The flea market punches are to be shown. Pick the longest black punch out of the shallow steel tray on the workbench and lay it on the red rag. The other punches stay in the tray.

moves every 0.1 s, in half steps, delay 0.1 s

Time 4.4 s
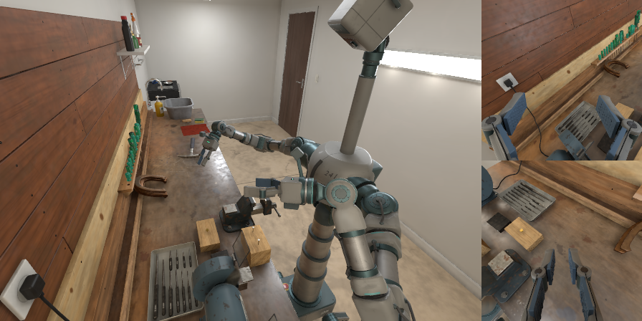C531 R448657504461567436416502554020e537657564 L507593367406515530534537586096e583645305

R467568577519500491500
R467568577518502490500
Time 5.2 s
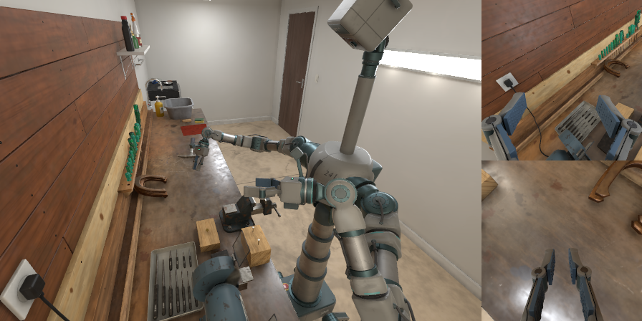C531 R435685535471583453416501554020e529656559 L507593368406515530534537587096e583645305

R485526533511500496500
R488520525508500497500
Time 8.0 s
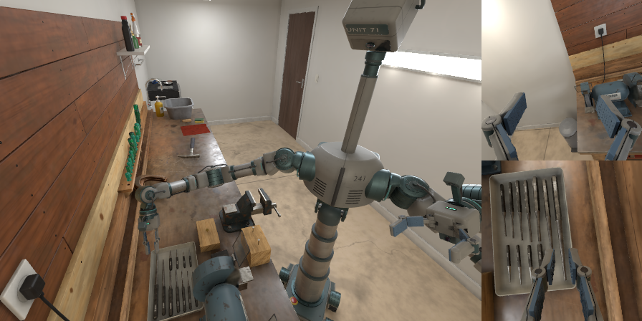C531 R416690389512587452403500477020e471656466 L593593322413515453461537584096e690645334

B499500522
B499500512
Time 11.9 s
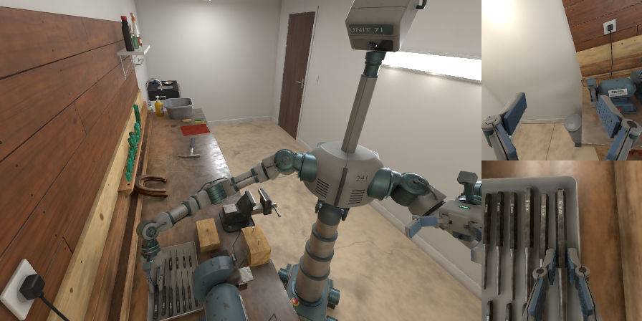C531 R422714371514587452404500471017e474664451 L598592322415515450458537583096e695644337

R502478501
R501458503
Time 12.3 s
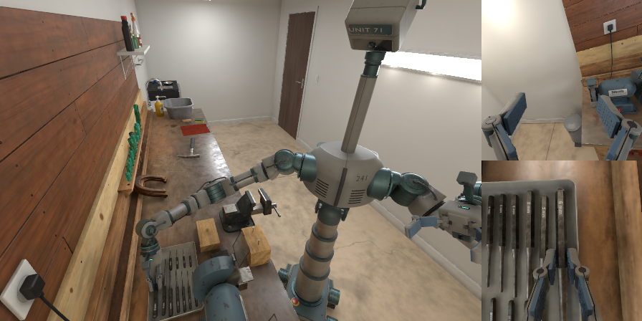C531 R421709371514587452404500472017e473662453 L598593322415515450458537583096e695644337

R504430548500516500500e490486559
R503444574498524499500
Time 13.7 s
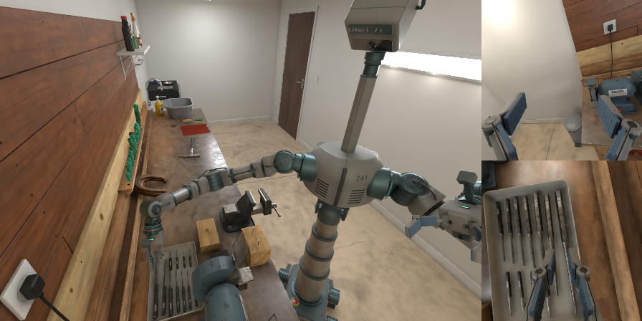C531 R421699378511586451402501480021e471660460 L598593322415515450458537583096e695645337

R505530465501488503500
R505530480
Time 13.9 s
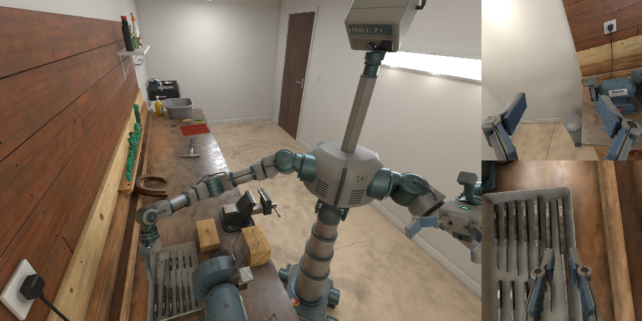C531 R421702374514586452404500474021e472661454 L598593322415515450458537583096e695645337

R505526489499498502500
R504514495
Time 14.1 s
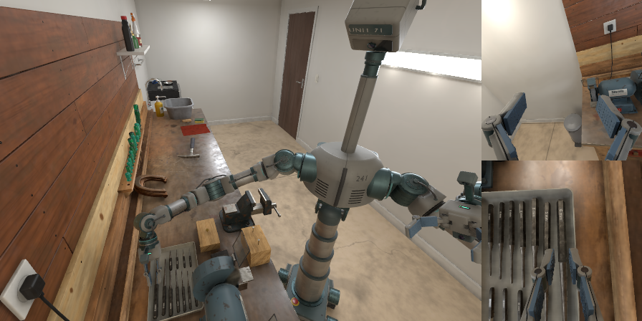C531 R421706371514587452404500472021e473662452 L598593322415515450458537583096e695645337

hold
hold
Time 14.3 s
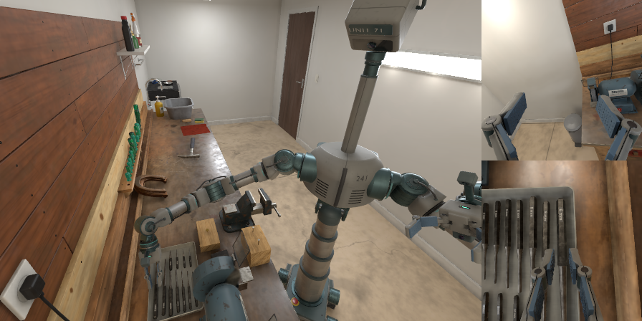C531 R421708371514587452404500472021e473662452 L598592322415515450458537583096e695645337

hold
R503506503
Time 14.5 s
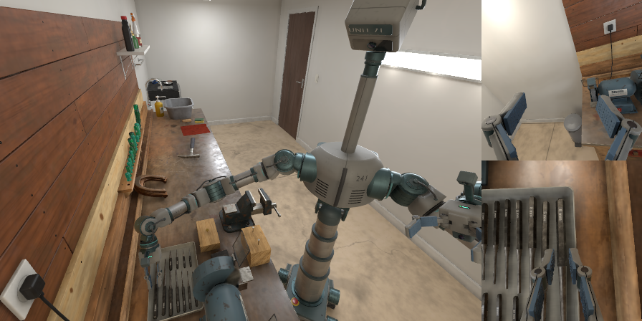C531 R421707371514587452404500472021e473662452 L598592322415515450458537583096e695645337

R503518503
R504522502
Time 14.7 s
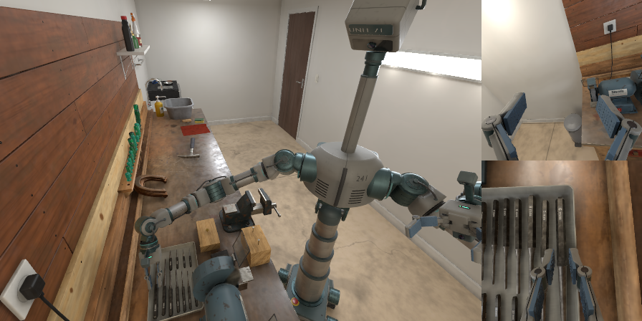C531 R421710371514586452404500472021e473663452 L598592322415515450458537583096e695645337

R503520503500502500500
R503518503
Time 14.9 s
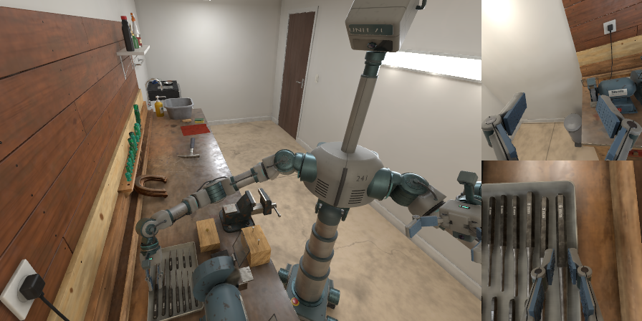C531 R421712371514586452404500472020e473664452 L598592322415515450458537583096e695645337

R502514501
hold
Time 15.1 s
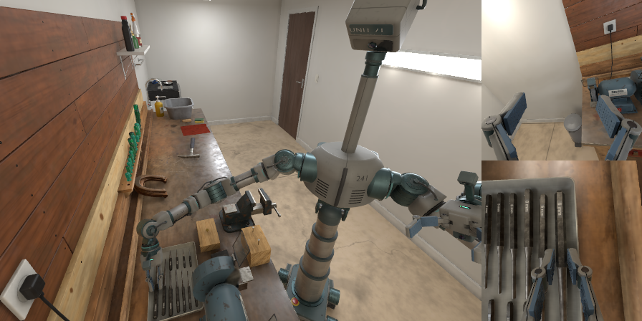C531 R421714371514586452404500473020e474664452 L598592322415515450458537583096e695645337

R502502501
hold
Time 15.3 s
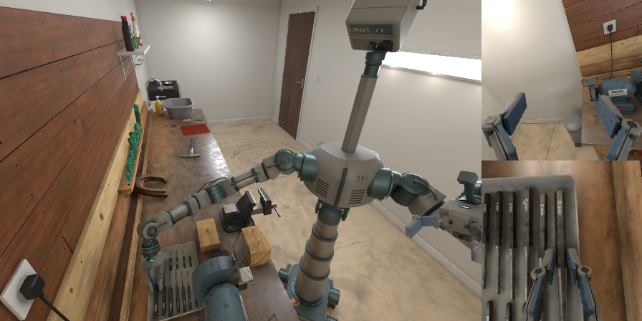C531 R421714371514586452404500473020e474664452 L598592322415515450458537583096e695645337

hold
R502502501502500501490
R502502501502500501490
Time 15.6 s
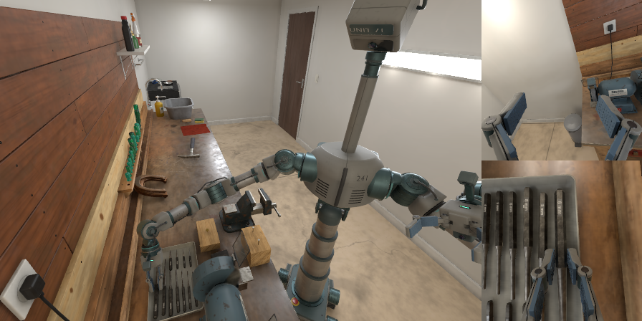C531 R422714371514587452404500473018e474664451 L598592322415515450458537583096e695645337

R502502501500500500481
hold
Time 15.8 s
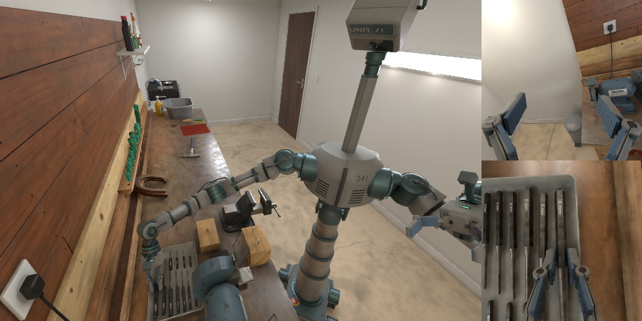C531 R422714371514587452404500473017e474664451 L598592322415515450458537583096e695645337

R502492501
R502476501
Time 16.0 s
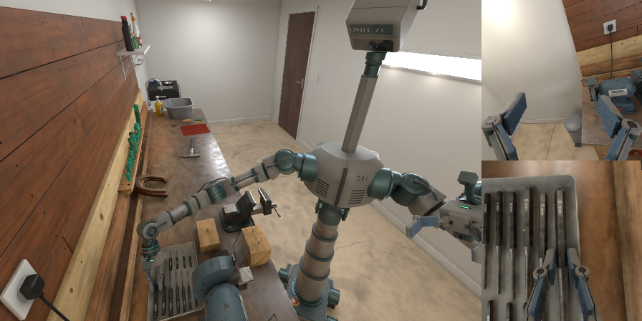C531 R422714371514587452404500473016e474664451 L598593322415515450458537583096e695645337

R502466501
hold
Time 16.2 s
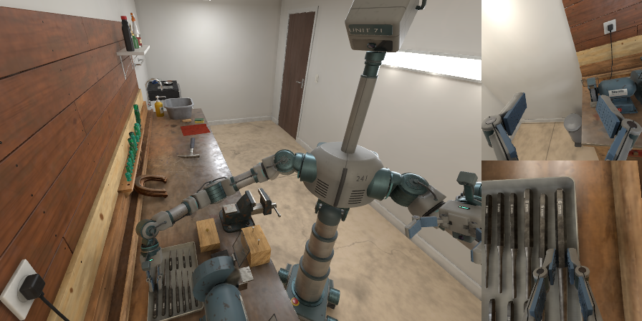C531 R421711371514587452404500473016e473663452 L598593322415516450458537583096e695645337

R504486502
R504490502
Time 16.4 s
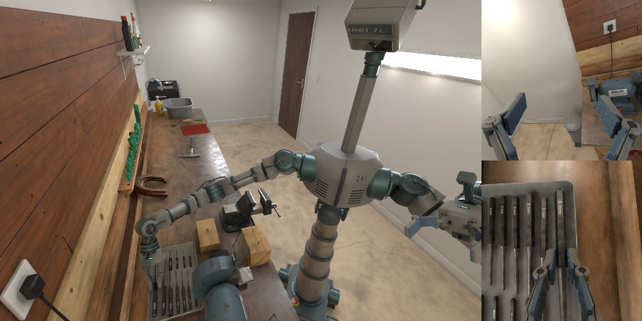C531 R421710371514587452404500473016e473663452 L598592322415515450458537583096e695645337

hold
R504474506
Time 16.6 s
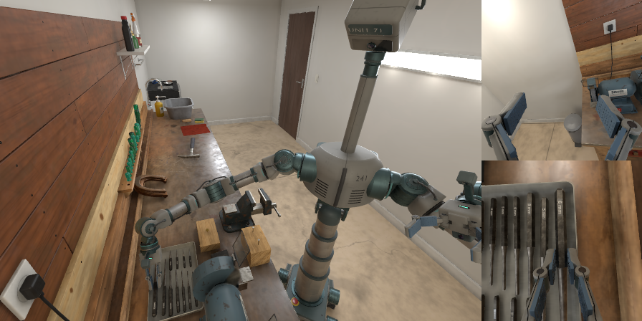C531 R421710371514587452404500473016e473663452 L598592322415515450458537583096e695645337

R504440511499504502500
R505422533497512501500
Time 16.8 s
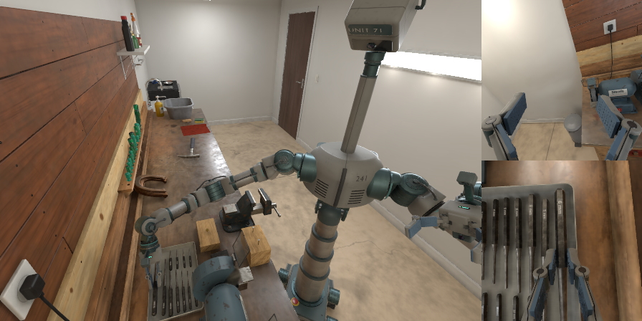C531 R421705372513587452403500474016e472661455 L598593322415515450458537583096e695645337

R506428564498520499500e492482580
R505450581499526497500
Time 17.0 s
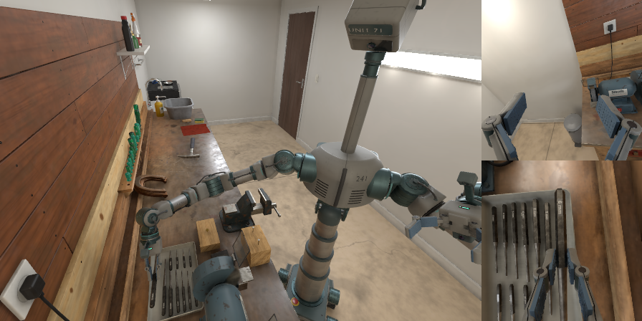C531 R421697378509586451402499481016e471659464 L598593322415515450458537583096e695645337

R503472585501528498500
R502486582500528500500e501444599
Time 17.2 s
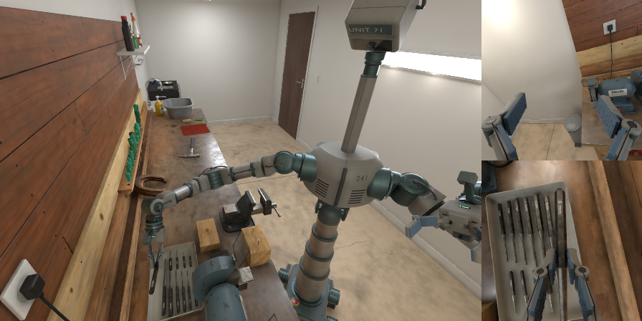C531 R421694387504586450400500492016e471655476 L598592322415515450458537583096e695645337

R503490570500522500500e502434582
R506490558501518498500e506452560 L504498500
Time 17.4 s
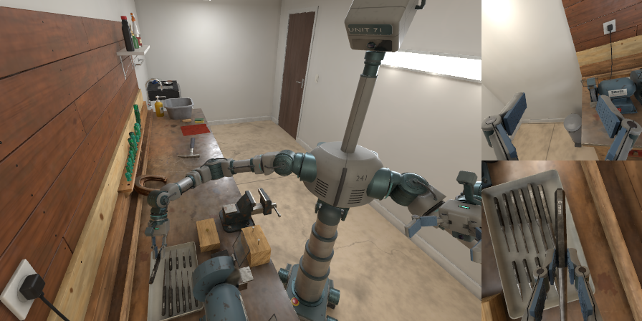C531 R421694395499586450400499501016e471648486 L598592322415515450458537583096e695645338

R506492549501516498500e513492543
R507492547500516500500e519528535
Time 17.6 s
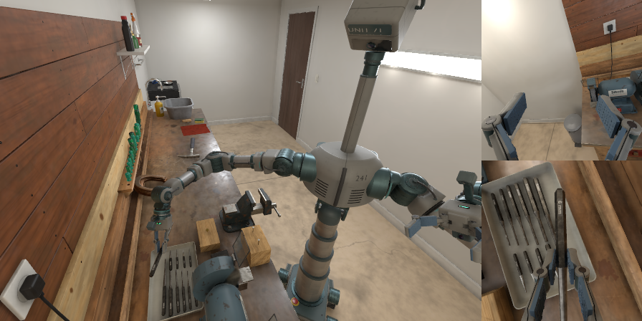C531 R421693400496586450400500507016e473646491 L598593322415515450458537583096e695645338

R504488563500522500500e533552544
R502486587500530500500
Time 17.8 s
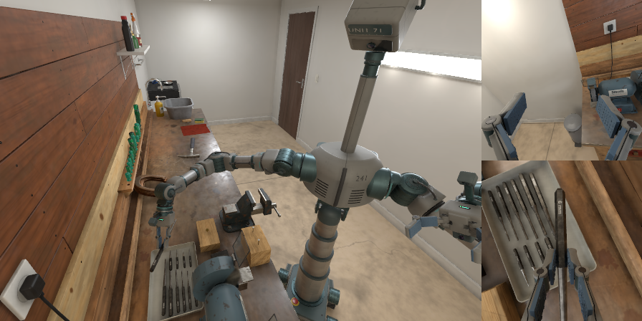C531 R422693406492586450401500515016e476652495 L598593321415515450458537583096e695645338

R501486604500534500500
R501486608500536500500
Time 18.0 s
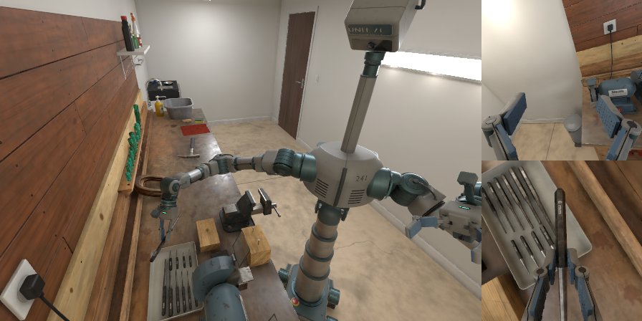C531 R421692417486586451404500528016e482659502 L598592322415515450458537583096e695645338

R501486608502538501500
R502488606502538501500
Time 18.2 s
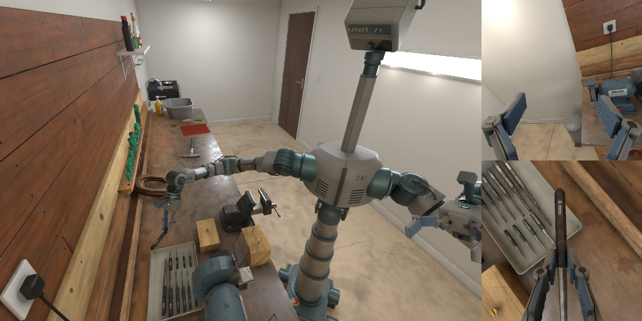C531 R421690429479586454409500541016e488664507 L598592322415515450458537583096e695645338

R502488606500536500500
R503488605500536500500
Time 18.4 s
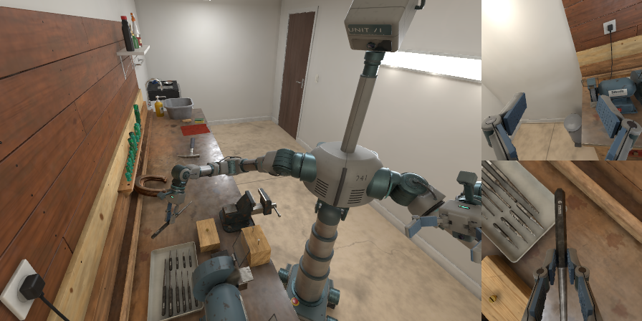C531 R421690440473586457415500553016e495668512 L598592322415515450458537583096e695645338

R501488604500536500500
R502488606500536500500
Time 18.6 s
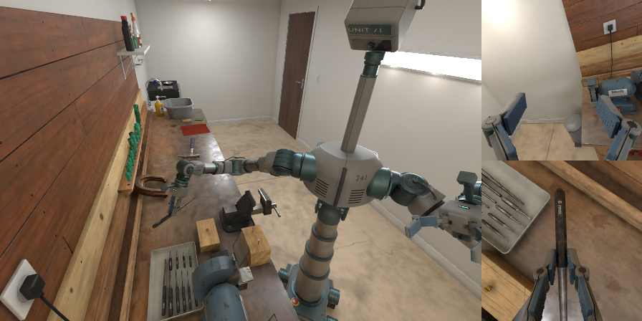C531 R421689452468586461423500564016e500670516 L598592322415515450458537583096e695645338

R503488605501536498500
R503490605503538499500
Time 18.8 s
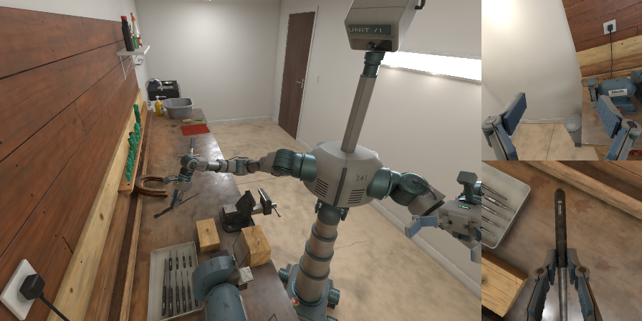C531 R421688463463586466432500574016e505672519 L598592322415515450458537583096e695645338

R502490606502538501500
R502488606500536500500
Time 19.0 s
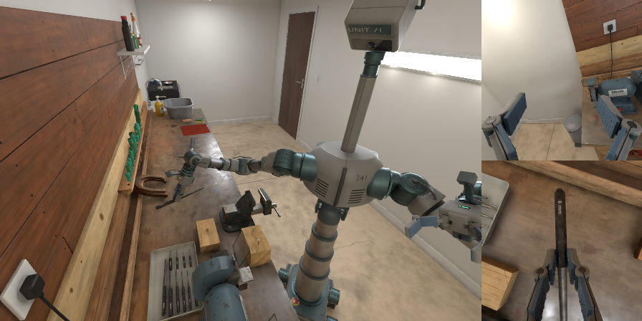C531 R421687474459587472444500583016e509673521 L598592322415515450458537583096e695645337

R502488606500536500500
R503490605500536500500
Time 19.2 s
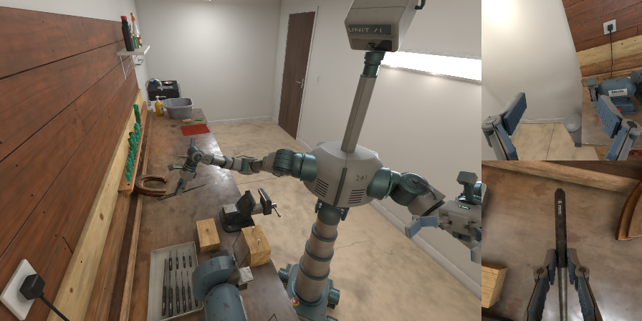C531 R421686486455587477455500589016e513673523 L598592322415515450458537583096e695645337

R502490606500538500500
R502490606500538500500
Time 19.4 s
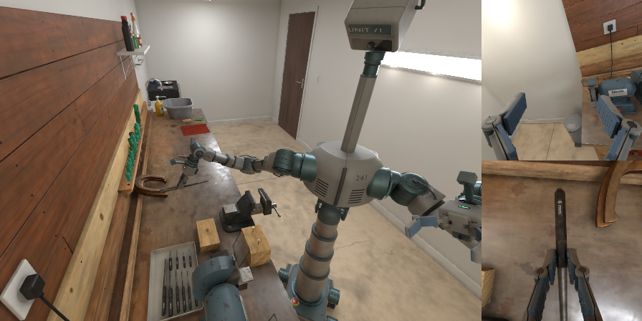C531 R421685497453587484468500595016e516673525 L598592322415515450458537583096e695645337

R504490607502538501500
R504490607502536501500
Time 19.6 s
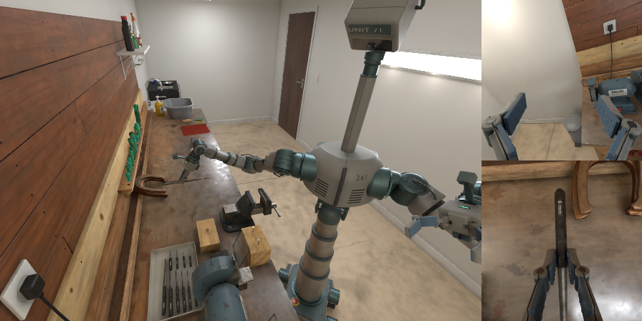C531 R422684509451587491482500598016e518673527 L598592322415515450458537583096e695645337

R504488603500534500500
R503490598500534500500
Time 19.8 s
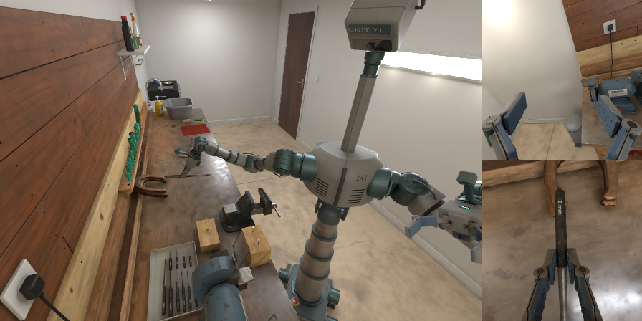C531 R422683520450587497494500600016e520672528 L598592322415515450458537583096e695645337

R503492589502532501500
R505492581502530501500
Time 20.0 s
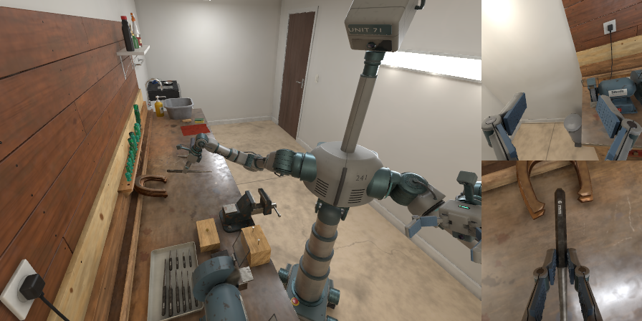C531 R422682530450587503506500600016e520670529 L598592322415515450458537583096e695645337

R505492571500526500500
R505494562500522500500
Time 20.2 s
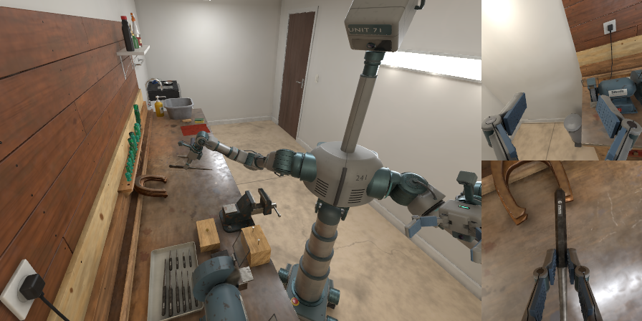C531 R422682538451587508516500599016e520669530 L598592322415515450458537583096e695645337

R505494553502518501500e494498499
R502494543500514500500
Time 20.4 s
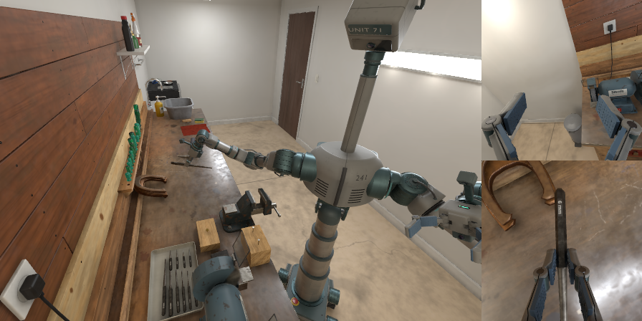C531 R422681544452587512523500597016e520668530 L598592322415515450458537583096e695645337

R503494528500510500500
hold
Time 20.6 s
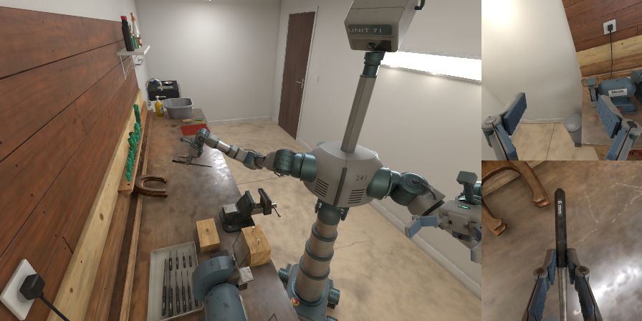C531 R422681547452587513527500596016e519668530 L598592322415515450458537583096e695645337

hold
hold
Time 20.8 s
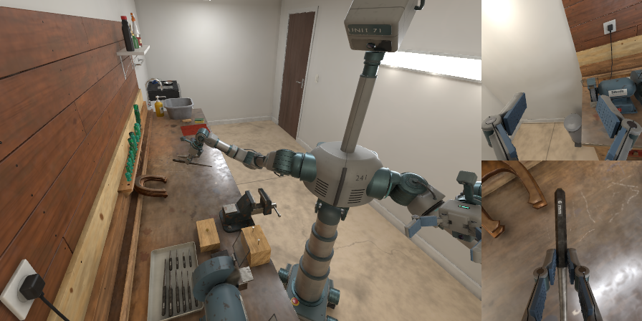C531 R422681547452587514527500596016e519668530 L598592322415515450458537583096e695645337

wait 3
R503496499
hold
hold
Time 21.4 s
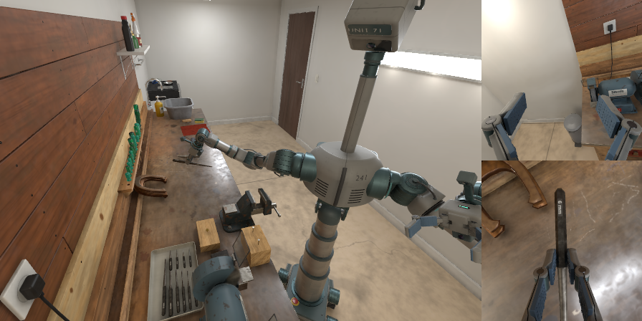C531 R422682547452587514527500596016e519668530 L598592322415515450458537583096e695645337

hold
B499499500
B496496499
